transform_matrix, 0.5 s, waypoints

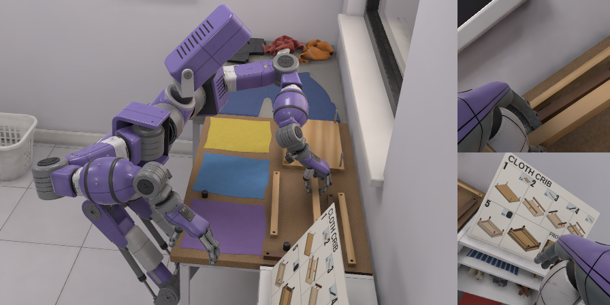R 336 -466 203, 0 0 -100, 100 0 0, 96, tips 15 -12 123, 21 106 124, 4 106 125, -13 107 122. L 539 114 53, 0 0 -100, -96 -27 0, 20, tips 15 -29 124, 24 -64 125, 7 -64 125, -10 -42 59. Base. Camera 766 -1519 1209, -27 80 -53, 94 33 3
right matrix: -0.001 1.000 0.000 0.336 1.000 0.001 -0.002 -0.466 -0.002 0.000 -1.000 0.203; gripper: 0.096; thumb: 0.015 -0.012 0.123; index: 0.021 0.106 0.124; middle: 0.004 0.106 0.125; ring: -0.013 0.107 0.122
left matrix: 0.267 -0.964 0.002 0.539 -0.964 -0.267 -0.001 0.114 0.001 -0.002 -1.000 0.053; gripper: 0.020; thumb: 0.015 -0.029 0.124; index: 0.024 -0.064 0.125; middle: 0.007 -0.064 0.125; ring: -0.010 -0.042 0.059
base: 0.000 0.000 0.000

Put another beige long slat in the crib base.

left matrix: 0.262 -0.965 0.010 0.537 -0.965 -0.261 0.005 0.203 -0.002 -0.011 -1.000 0.089; gripper: 0.003; thumb: 0.016 -0.037 0.123; index: 0.023 -0.059 0.124; middle: 0.006 -0.059 0.124; ring: -0.010 -0.042 0.057
